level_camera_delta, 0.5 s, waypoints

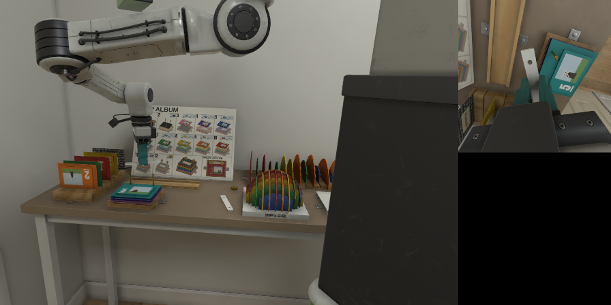R -289 281 933, 0 100 0, 39 0 -92, 17. Base. Camera 372, 1 25 97, 100 -4 0

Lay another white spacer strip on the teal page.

R502516474500553500493 B500500500
